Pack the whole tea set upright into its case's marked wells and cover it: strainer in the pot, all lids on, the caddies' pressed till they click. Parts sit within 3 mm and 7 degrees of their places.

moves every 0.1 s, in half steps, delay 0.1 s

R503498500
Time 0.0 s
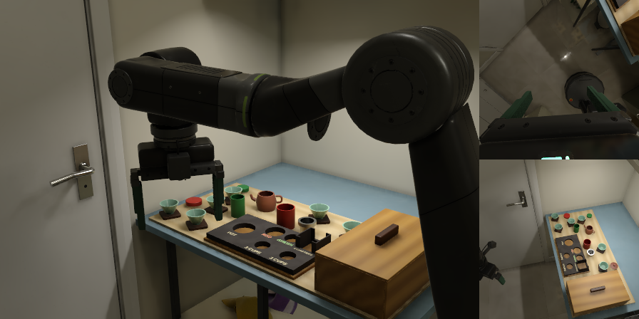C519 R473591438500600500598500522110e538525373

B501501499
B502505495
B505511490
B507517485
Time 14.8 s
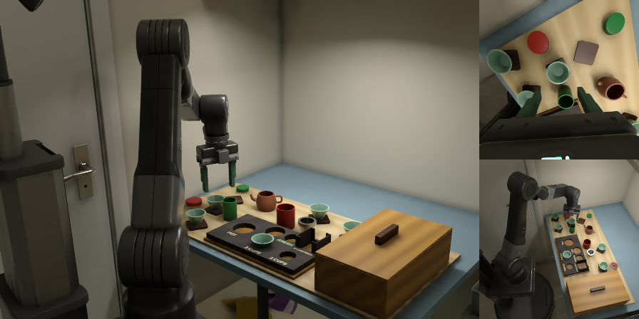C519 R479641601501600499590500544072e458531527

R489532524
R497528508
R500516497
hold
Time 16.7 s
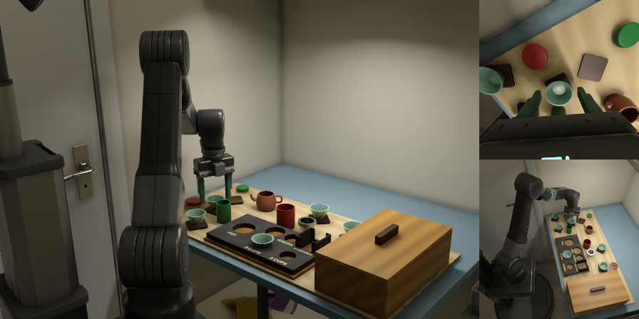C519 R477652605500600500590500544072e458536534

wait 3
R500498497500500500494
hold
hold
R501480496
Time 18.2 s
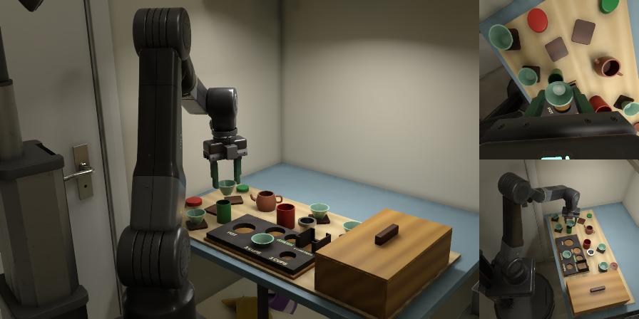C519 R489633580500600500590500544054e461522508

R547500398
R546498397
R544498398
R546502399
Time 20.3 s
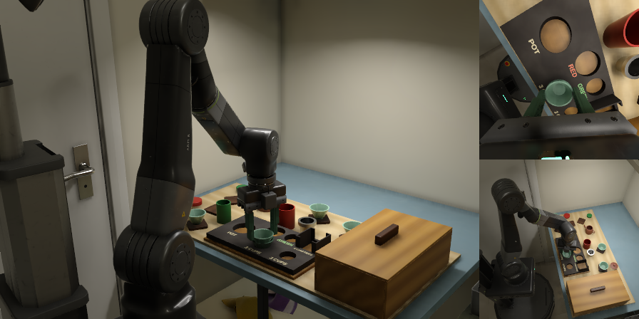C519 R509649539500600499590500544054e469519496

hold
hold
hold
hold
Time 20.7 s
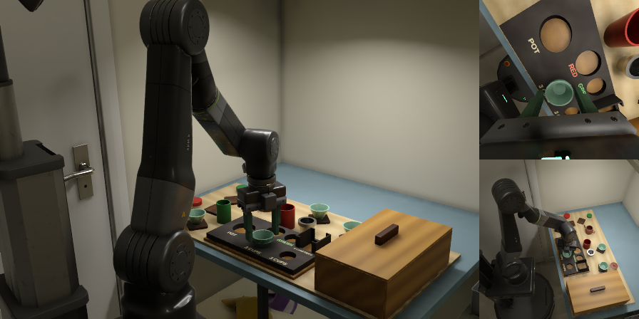C519 R509649539500600499590500544062e469519496

hold
hold
hold
R500500500
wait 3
R496484502
R491466508502500501509
R471454525
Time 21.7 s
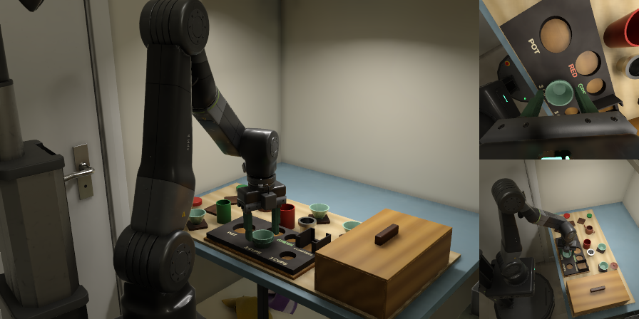C519 R509648539500600499590500544062e468519496

R449454547
R432468564
R423484572502500501500
R422496574
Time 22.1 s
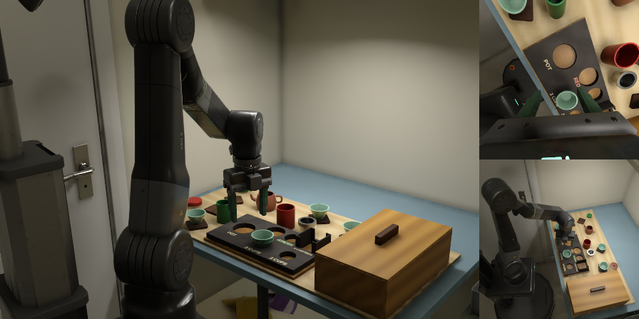C519 R499639548500600500590500544071e462517492

R422500574503500502500
R420500575
R420500572503500502500
R422500574503500502500
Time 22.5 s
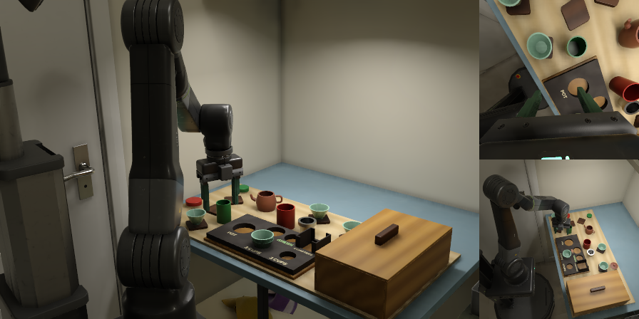C519 R481638565500600501590500544071e458519498

R422502574503500502500
R422502574503500502500
R422500574
R422502574503500502500
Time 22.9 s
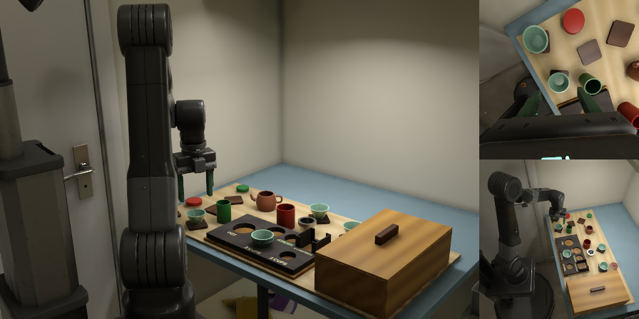C519 R463639581499600503590500544071e453522508

R424510570
R438520559
R455530543
R476534522
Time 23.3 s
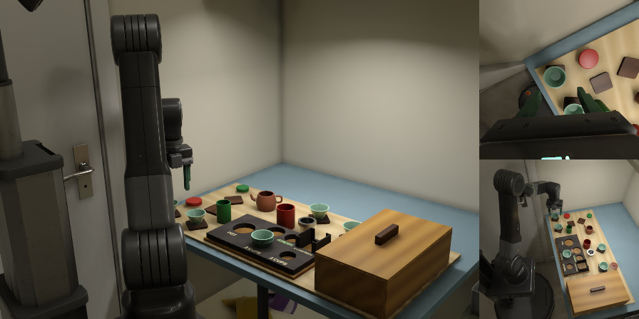C519 R447641596498600504590500544071e446527519

R494530505
R501516498
hold
hold
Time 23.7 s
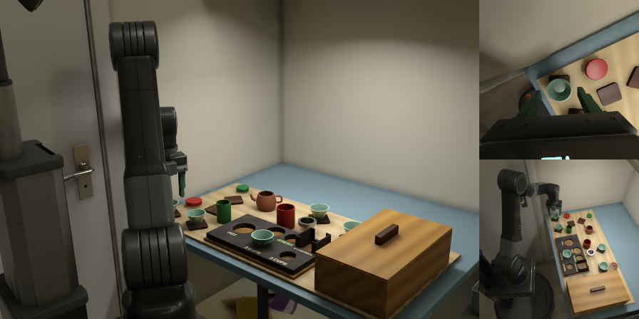C519 R444647599498600504590500544071e444530524

hold
hold
hold
R502498497
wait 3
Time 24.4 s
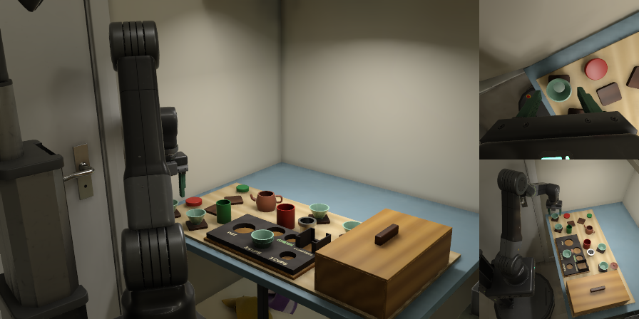C519 R444647599498600504590500544071e444530524

R500512497
R500526497
R501522498
R501510498503500500479
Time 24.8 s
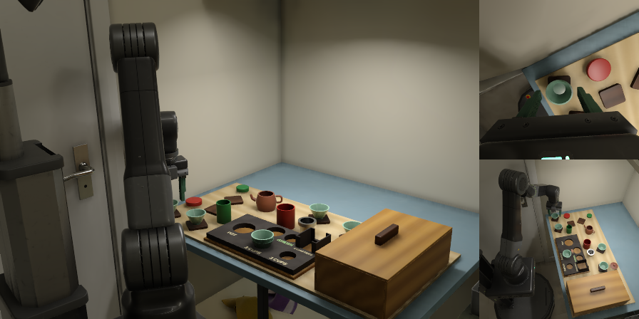C519 R444651599498600504590500544071e443531526

R501504496
R500502497500500500500
hold
hold
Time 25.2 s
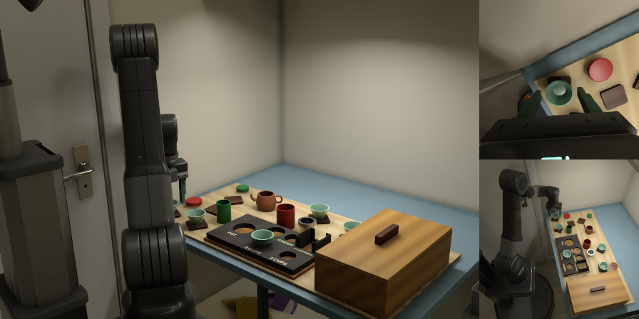C519 R444652599498600505590500544057e443532527

hold
hold
hold
R502480497500500500493
R509460492500500500504
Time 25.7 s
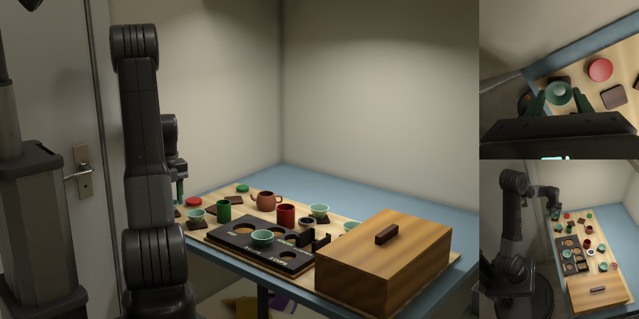C519 R444652599498600504590500544055e443532527

R528440473
R547432455500502500500
R564442438
R573460430500504500500
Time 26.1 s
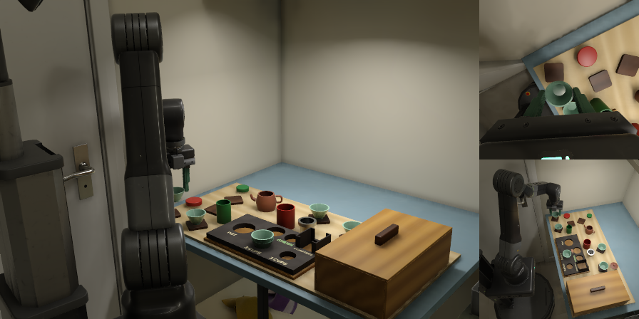C519 R451639592498600505590500543055e447526517

R577474425
R579482422498502499500
R582490422498504499500
R582494422
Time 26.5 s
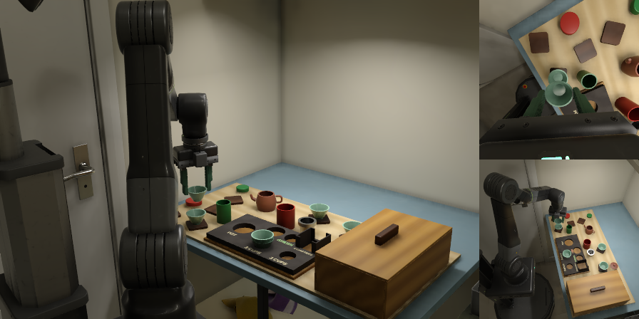C519 R469633576498600505591500541055e454520502

R582498422500504500500
R582500422
R582500422498502499500
R582500422498504499500
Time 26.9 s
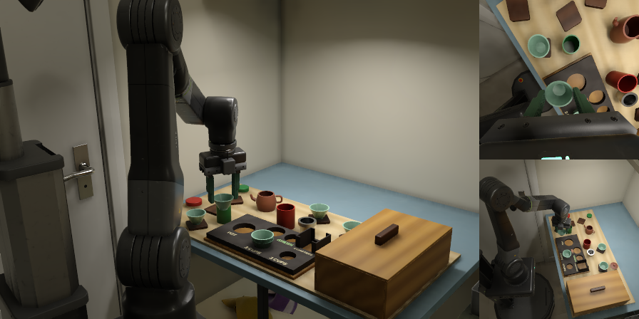C519 R487633559497600505592501539055e459517491

R581500423
R578500426500502497500
R564508438500502497500
R547516455498502499500
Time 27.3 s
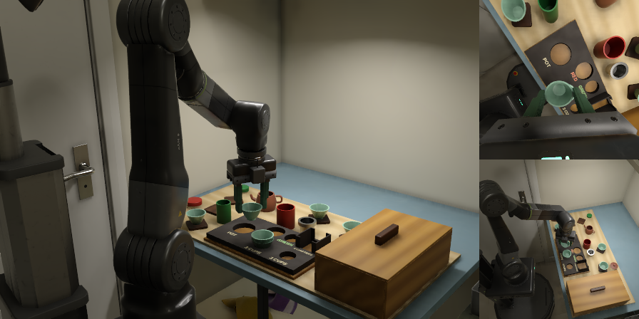C519 R506634541498600506593500537055e462516483

R524524478498502499500
R509526494
R501518498
R500506500
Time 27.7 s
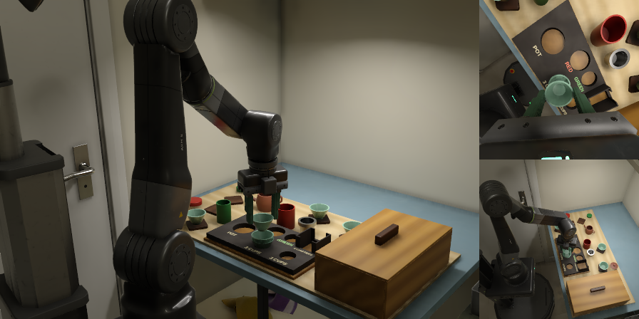C519 R509638539498600505593500536055e464517486

hold
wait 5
R499500502
hold
hold
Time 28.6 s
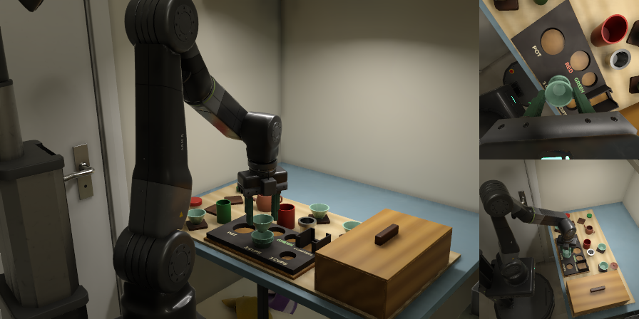C519 R509639539498600505593500536055e464517487

hold
R500512497
R500524497
R500530497
R500530497
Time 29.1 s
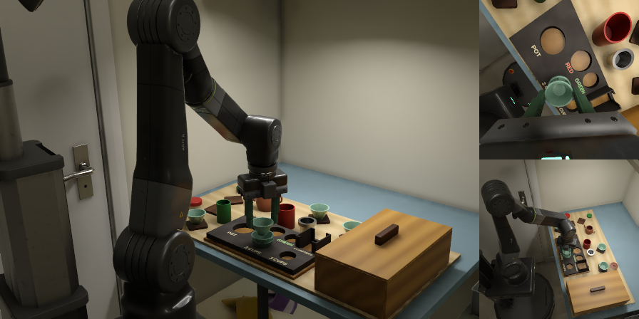C519 R509642539498600505593500536055e465517489

R500524500
R500514500500500500510
R498504499500500500508
hold
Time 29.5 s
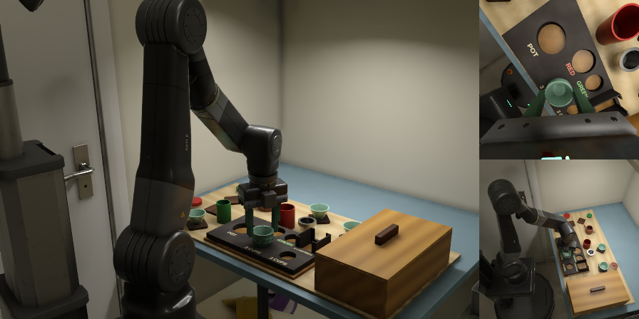C519 R509647539498600505593500536055e468518493

hold
R501500498
hold
hold
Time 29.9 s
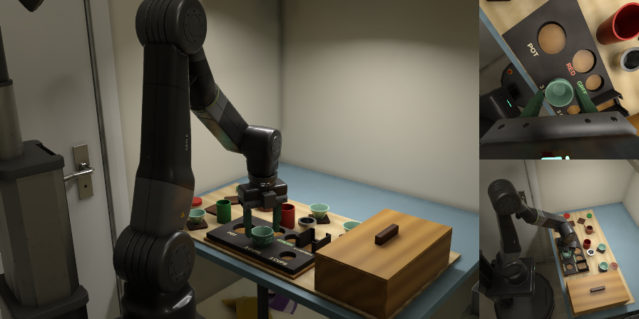C519 R509647539498600505593500536063e468518493

hold
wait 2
R497484500
R492468507500500500509
R473458525
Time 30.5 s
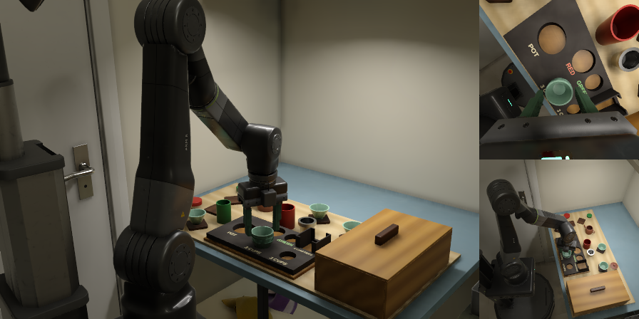C519 R509645539498600505593500536063e467518492

R451456545498500499500
R435468559
R429484567
R426496572499500502500
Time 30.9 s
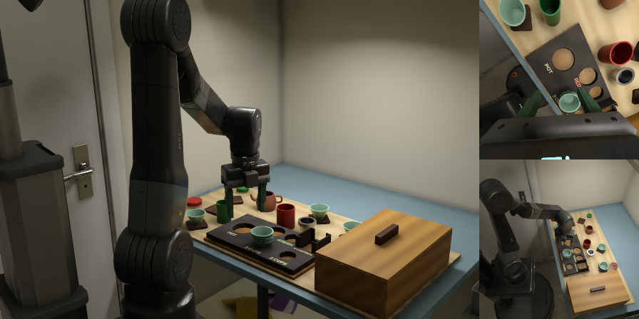C519 R497637550499600504593499536072e462517488

R426502572497500500500
R426504572
R424506570499500502500
R424512570499500502500
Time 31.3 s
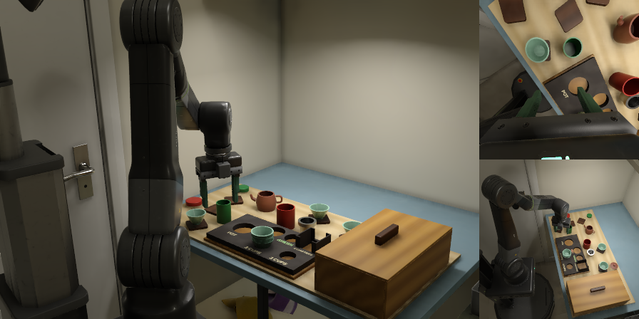C519 R481637565500600502593499536072e458518496

R429518567497500500500
R443528555
R461536538500500500500
R480536520
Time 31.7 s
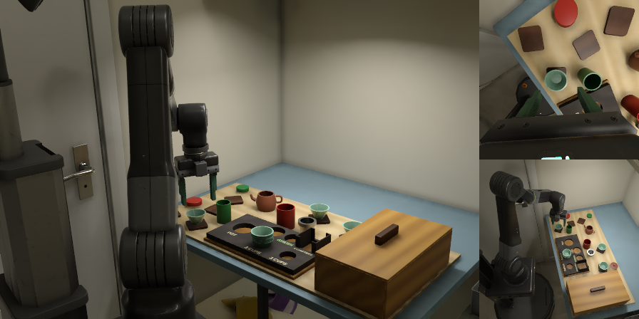C519 R466642579500600500593500536072e454522508

R494528505
R501516498
hold
hold
